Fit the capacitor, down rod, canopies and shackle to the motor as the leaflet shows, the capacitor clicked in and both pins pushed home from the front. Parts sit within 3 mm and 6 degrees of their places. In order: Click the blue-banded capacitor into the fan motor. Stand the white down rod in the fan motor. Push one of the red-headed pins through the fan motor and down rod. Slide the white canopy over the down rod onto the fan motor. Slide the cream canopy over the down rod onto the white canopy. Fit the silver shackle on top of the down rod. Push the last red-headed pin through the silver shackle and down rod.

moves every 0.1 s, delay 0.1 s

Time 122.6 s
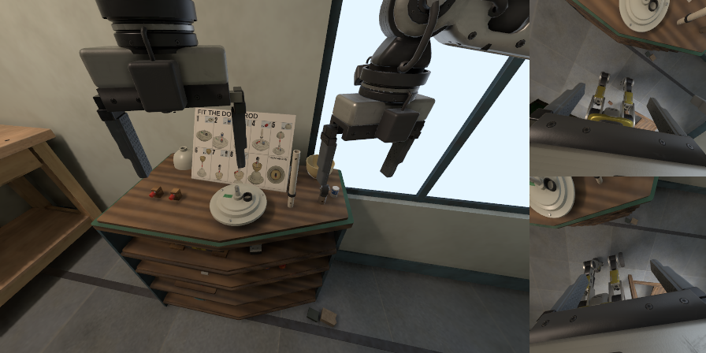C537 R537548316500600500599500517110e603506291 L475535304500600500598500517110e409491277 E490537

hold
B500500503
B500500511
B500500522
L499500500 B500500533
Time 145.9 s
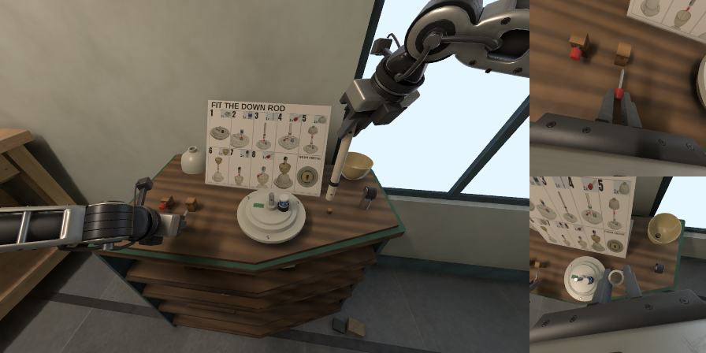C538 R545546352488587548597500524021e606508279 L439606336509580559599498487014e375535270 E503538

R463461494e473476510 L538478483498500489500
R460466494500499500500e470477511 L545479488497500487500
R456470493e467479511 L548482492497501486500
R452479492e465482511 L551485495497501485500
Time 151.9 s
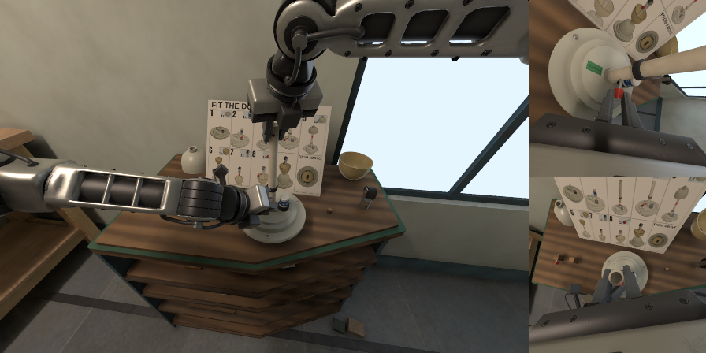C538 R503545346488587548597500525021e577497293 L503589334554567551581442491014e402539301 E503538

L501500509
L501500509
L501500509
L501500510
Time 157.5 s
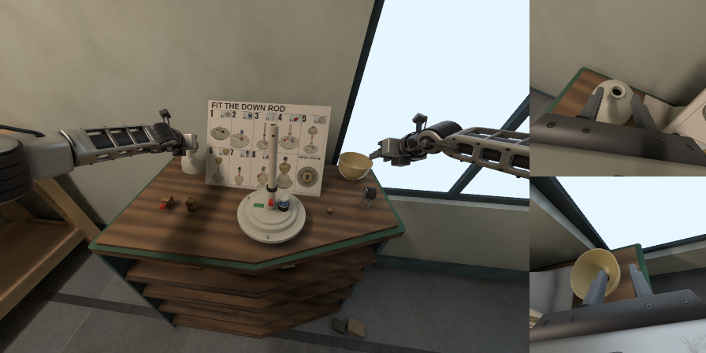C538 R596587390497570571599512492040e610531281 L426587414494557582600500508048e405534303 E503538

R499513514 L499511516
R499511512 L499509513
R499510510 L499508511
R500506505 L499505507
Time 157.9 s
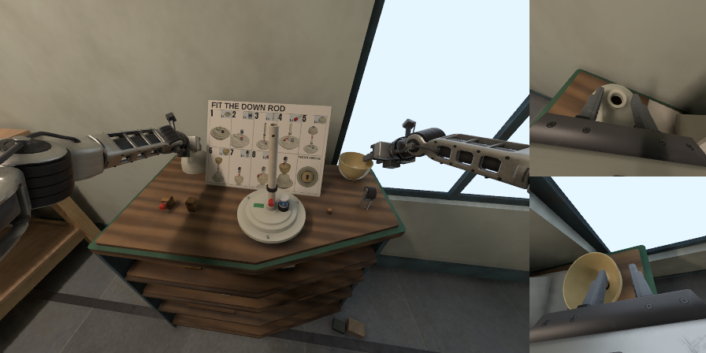C538 R596592395497570571599513492040e604536286 L426591419493557582600500508048e414539307 E503538

hold
hold
hold
L500500500500500500460
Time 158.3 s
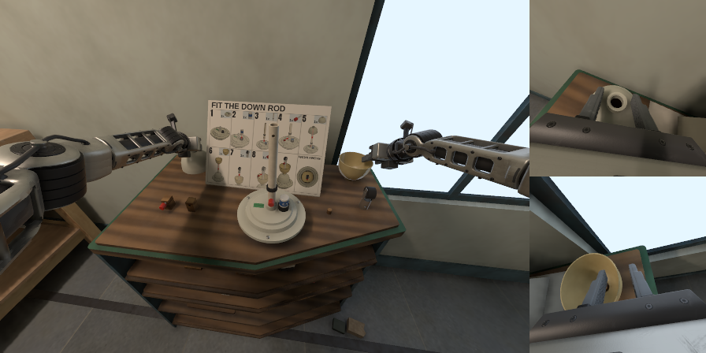C538 R596593396497570571599513492040e603537287 L426592421493557582600500508048e417541308 E503538

L500500500500500500460
L500500500500500500468
hold
L500498500
L499488499
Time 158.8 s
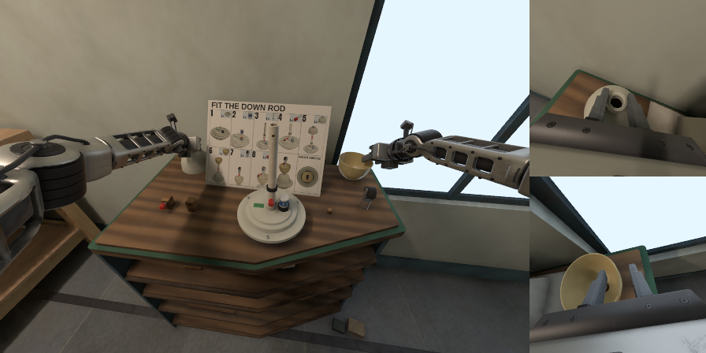C538 R596593396497570571599513492040e603537287 L426593421493557582600500508032e417541308 E503538

L498476499
L493466495500502500500
L488460490500503500500
L488455484500504500500
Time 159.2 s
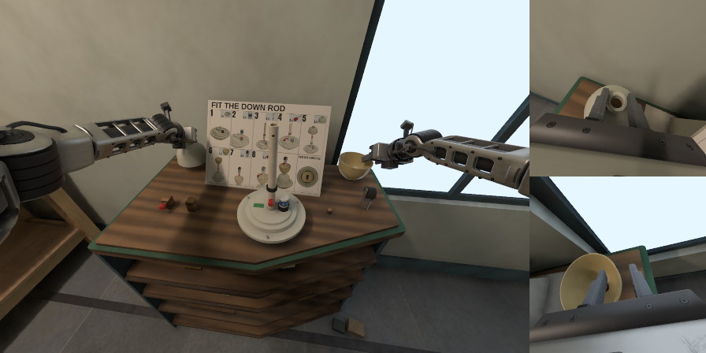C538 R596593396497570571599513492040e603537287 L423581419495557582600501506032e413535306 E503538

L494452480500505500500
L502452477500506500500
L509454474500506500500
L515456472500507500500
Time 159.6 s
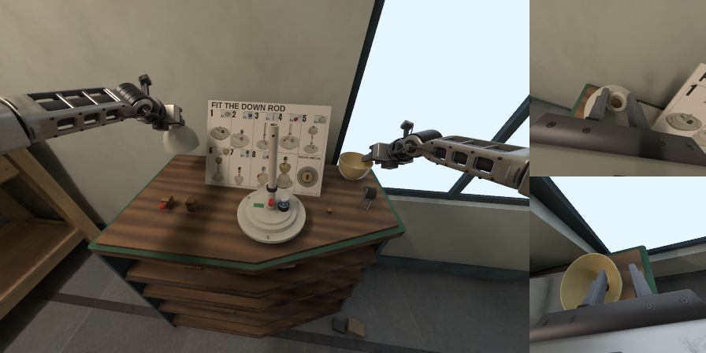C538 R596593396497570571599513492040e603537287 L422563412500557582600501499032e399524298 E503538

L520457472500507500500e486479483
L525460472500507500500
L528462472499507500500
L530464472499508500500
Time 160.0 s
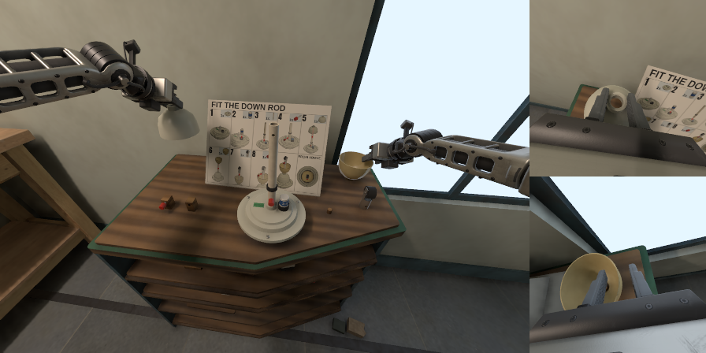C538 R596593396497570571599513492040e603537287 L431542397510557582599501488032e392515290 E503538

L533465472500508500500
L535467472500507500500
L536469472500507500500
L538471472500508499500
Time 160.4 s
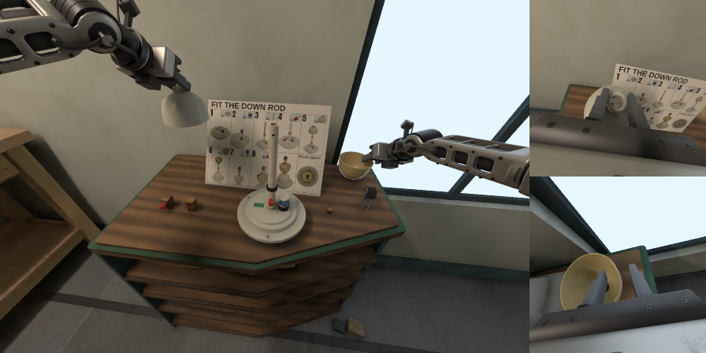C538 R596593396497570571599513492040e603537287 L446526385519557580597501477032e391509286 E503538

L539472472500508499500e507483498
L540473472500508500500
L541475472500507500500
L542478473500507500500
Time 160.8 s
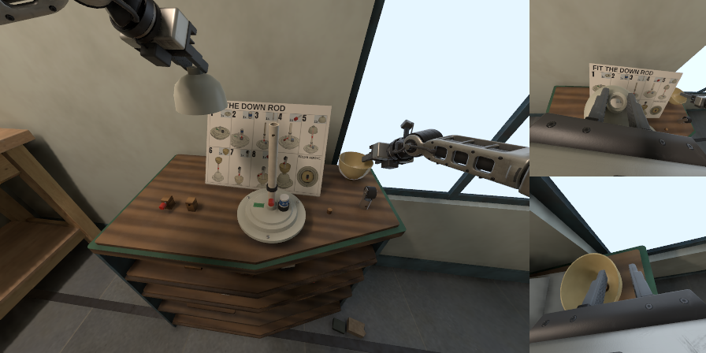C538 R596593396497570571599513492040e603537287 L463514372528557577594500465032e393502285 E503538

L543479473500507500500
L544481472500507500500
L545484472500507500500e520481503
L546489472500506500500
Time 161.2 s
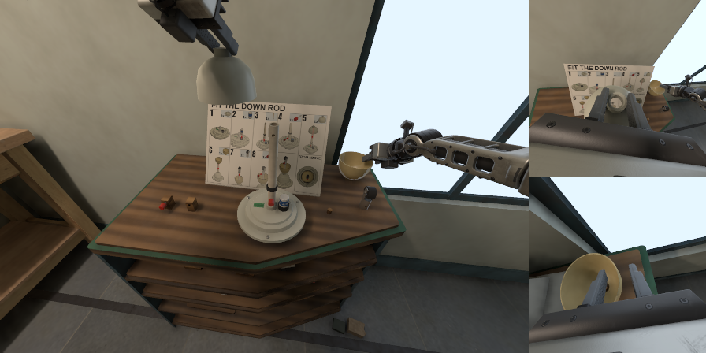C538 R596593396497570571599513492040e603537287 L480506361535557574590501457032e400496287 E503538

L545495473500505500500
L540505477500505500500
L533515481500504500500
L520521489500503500500
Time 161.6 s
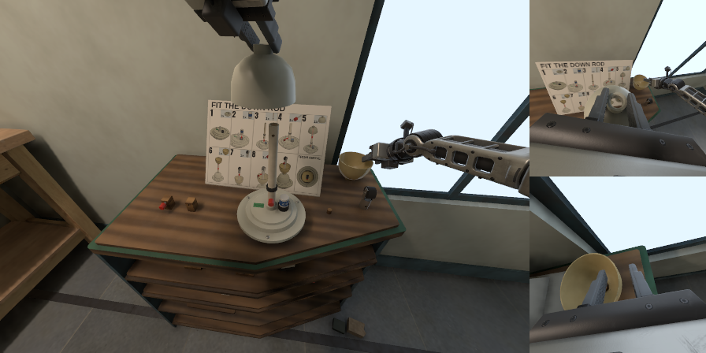C538 R596593396497570571599513492040e603537287 L501505348541557571586501449032e410489289 E503538

L508522496
L501514499
hold
hold
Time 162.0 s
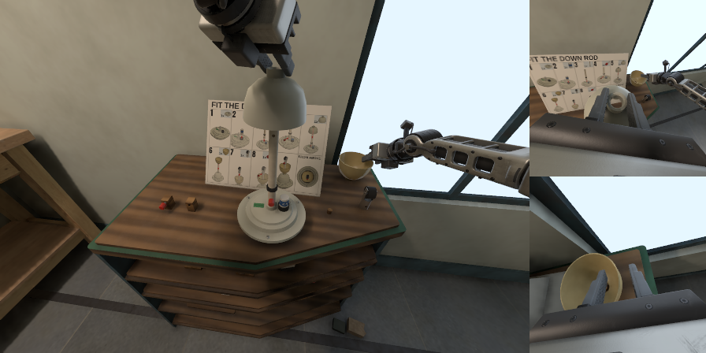C538 R596593396497570571599513492040e603537287 L505513346543557570585501447032e412490291 E503538

L500500500
L500502500
L500510500e498501500
L500519501e497504501
L499527501e497508504
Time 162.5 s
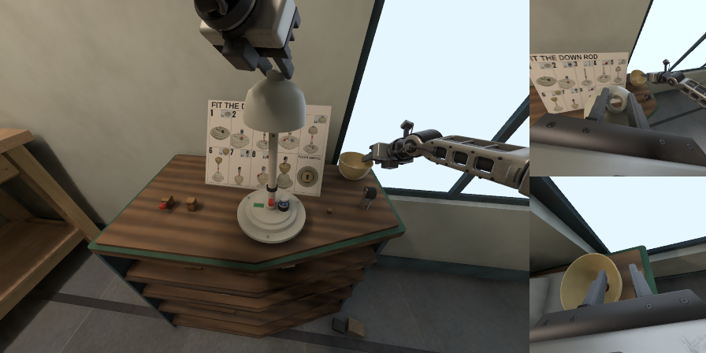C538 R596593396497570571599513492040e603537287 L505514346543557570585501447032e411491291 E503538

L499531500e497510506
L500530499e498510506
L500527499e499510506
L500520500e499507504
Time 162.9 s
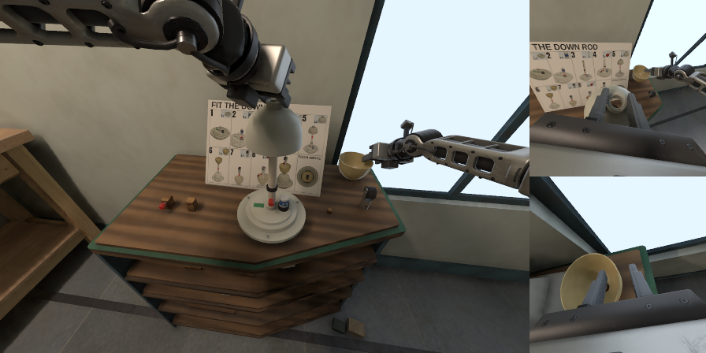C538 R596593396497570571599513492040e603537287 L505526346543557570585501447032e411495294 E503538

L500513500
L500510500
L500510500
L500515500
